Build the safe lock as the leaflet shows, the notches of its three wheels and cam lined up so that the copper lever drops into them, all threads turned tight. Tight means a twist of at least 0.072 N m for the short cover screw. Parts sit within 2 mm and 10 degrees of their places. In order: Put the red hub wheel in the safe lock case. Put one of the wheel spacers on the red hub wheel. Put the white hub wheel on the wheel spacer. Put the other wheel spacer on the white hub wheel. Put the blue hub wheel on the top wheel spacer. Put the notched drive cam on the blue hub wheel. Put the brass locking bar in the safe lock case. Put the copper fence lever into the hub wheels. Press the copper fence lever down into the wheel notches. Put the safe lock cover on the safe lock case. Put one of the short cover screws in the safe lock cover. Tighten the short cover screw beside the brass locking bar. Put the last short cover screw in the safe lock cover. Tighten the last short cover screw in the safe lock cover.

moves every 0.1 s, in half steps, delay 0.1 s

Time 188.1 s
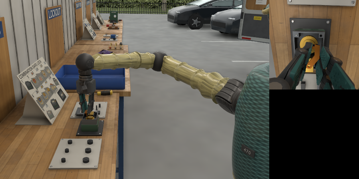C520 R444639569500600500403500524020e538596641

R499510503500498500500
R500510504
R500508504
R500504500
hold
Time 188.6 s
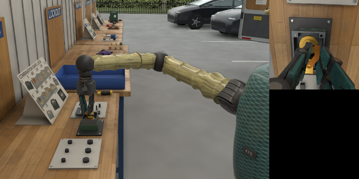C520 R444641569500600500403500523020e539597642

hold
hold
hold
hold
hold
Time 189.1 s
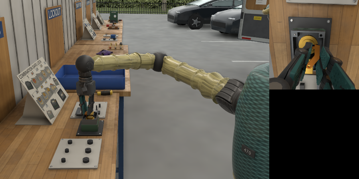C520 R444641569500600500403500523020e538596642

hold
hold
hold
R499502503
R499504507
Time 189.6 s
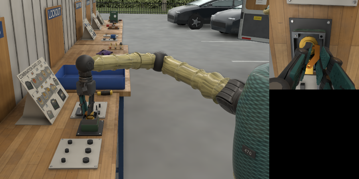C520 R444640568500600500403500523020e538596642

R497506508
R497506508
hold
hold
hold
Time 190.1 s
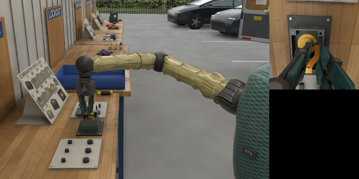C520 R443642570500600500403500523020e539597642

hold
R502496495
R502496495
R502496495
hold
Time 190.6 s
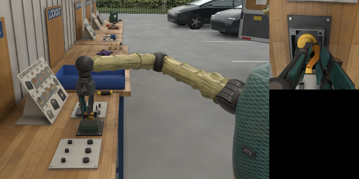C520 R443641570500600500403500523020e538597642

hold
hold
hold
hold
R501502502
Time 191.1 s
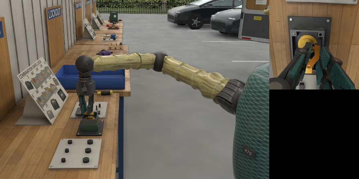C520 R443641570500600500403500523020e538597642

R500502504500502500500
hold
hold
hold
hold
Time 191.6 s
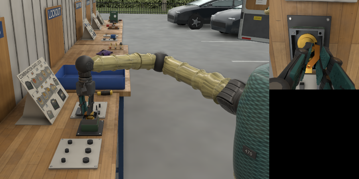C520 R443641570500600500403500524020e539597642

hold
hold
hold
R504496494
R504494494
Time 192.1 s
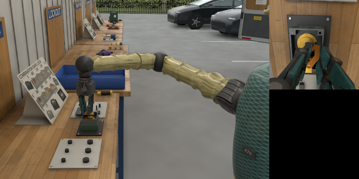C520 R443642570500600500403500524020e539597642

R502496495
hold
hold
R501500502
R500500504500498500500
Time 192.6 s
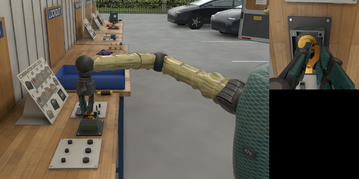C520 R443641570500600500403500524020e538597642

hold
R500500500
hold
hold
hold
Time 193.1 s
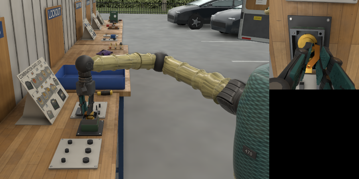C520 R443641570500600500403500523020e539597642

hold
hold
hold
hold
hold
hold
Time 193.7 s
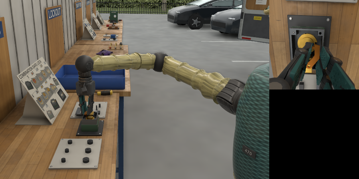C520 R443641570500600500403500523020e539597642

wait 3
R502500499
R502502499
hold
R501504497
R500504500
R500504500
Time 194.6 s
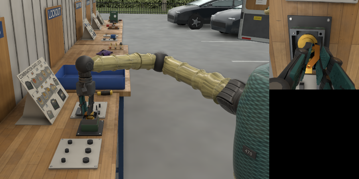C520 R443642570500600500403500523020e539597642

R502504499
hold
R501502497
R501502497
hold
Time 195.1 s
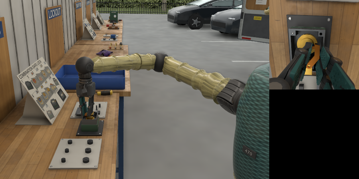C520 R443643570500600500403500523020e539598642

R502500499
hold
hold
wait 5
R500500500500502500500
hold
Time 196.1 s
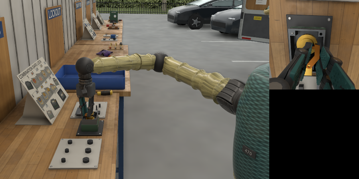C520 R443644570500600500403500523020e539598642

R501502497
hold
hold
hold
hold
R502500499500500500510
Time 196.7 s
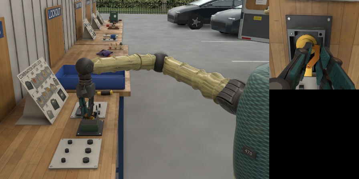C520 R443644570500600500403500524020e539598642

R502500499500500500503
hold
R500498500
hold
hold
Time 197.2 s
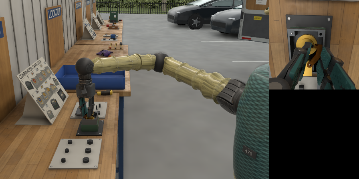C520 R443644570500600500403500524023e539598642

hold
hold
hold
R500492496494498502497
R501486493486498504492
R501488493477496503500
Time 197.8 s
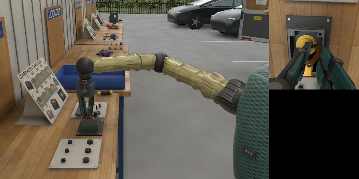C520 R443643570499600497403500523019e539598643

R501492493471492504495
R499494494467492505500
R499494492466492506497
R501494491466492506500
R501494491468494507495
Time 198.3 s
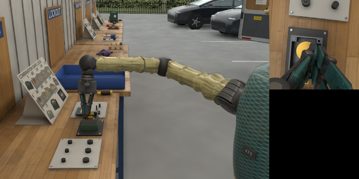C520 R443641568496595469401502516004e546606647

R502494490473494507500
R502494490478494505500
R502494490488498503500
R503496492494500502500
hold
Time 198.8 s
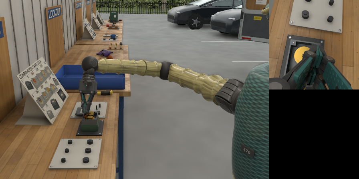C520 R442641567494587451401500512000e551612650

hold
hold
hold
hold
hold
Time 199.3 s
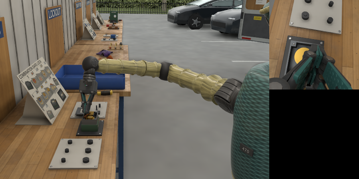C520 R443640567493586450401499512000e551612650

hold
hold
hold
hold
R501506502
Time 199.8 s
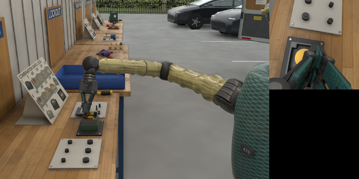C520 R443640566493587450401499512000e551612650

R499508503
hold
hold
hold
R501506502
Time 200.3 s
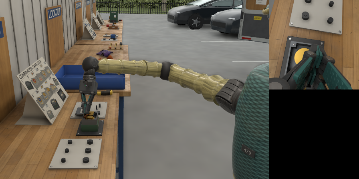C520 R443641567493587450401499512000e551612650

R502510504
R503510503
R504508500
R506506498
R507504497
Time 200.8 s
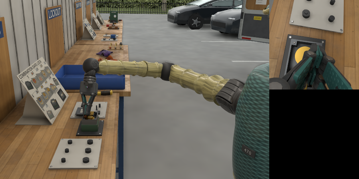C520 R443643567493586450401499512000e552613651

R510504498
R510504498
R508498499
R504492498499500498524
R499488498
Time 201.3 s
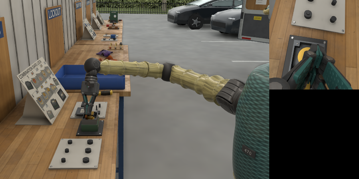C520 R445642567493587450401499512000e553614651

R496486500500500500539
R496488500
R497490499
R501492497
hold
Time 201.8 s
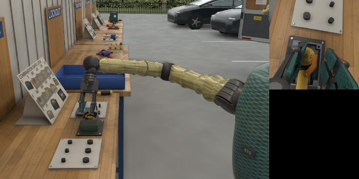C520 R444639568494586450401500512039e552613651

hold
R500498496
hold
hold
hold
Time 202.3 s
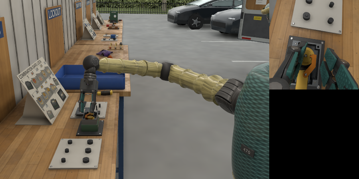C520 R443639568494586450401500512039e552613650

hold
R504498494
R504496494
R504498494
hold
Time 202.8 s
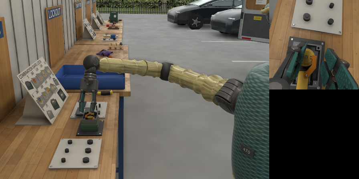C520 R444638567493586450401499512039e552613650

hold
hold
R498480505505500502504
R495462513511500506514
R491464525522502515500
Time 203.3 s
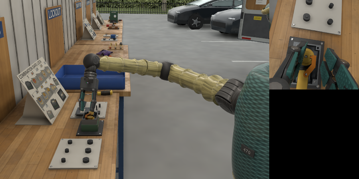C520 R444635568492588452401498512044e551612650

R489480535530504520512
R488492538534504522500
R486496539536504524511
R487500540536504524500
R487502545537502521513
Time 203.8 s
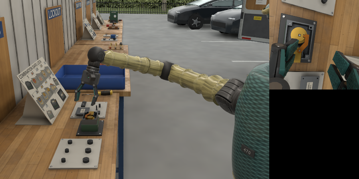C520 R440631578474594479404475511074e552612651

R484504555539502520500
R478506566538502516508
R474512585530500504500
R470518598522496490500
R473530594509496476500
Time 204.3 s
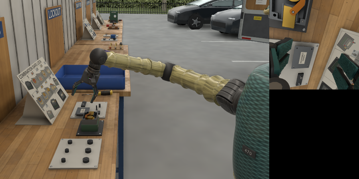C520 R435632596463593508407463501092e554614651

R477544582498496464500
R484562559492496462500
R491572534491496465500
R499564513491498473500
R504548498494500481500
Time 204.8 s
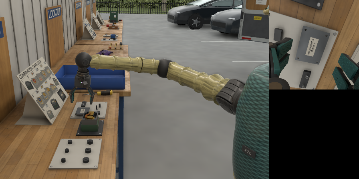C520 R429648612493600503400493498092e548608648

R507524491498500490500
R506504489
R508492488500500500500
hold
hold
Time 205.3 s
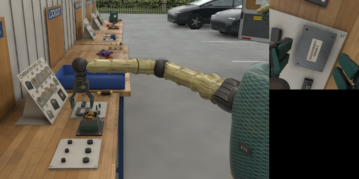C520 R429654613500600499400500498092e545606647

hold
hold
R503498492
R501500493
R501502493
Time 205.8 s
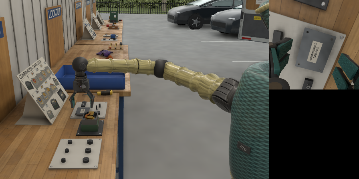C520 R430653612500600500400500498092e545606647

R502502495
hold
hold
hold
R499516498500500500492
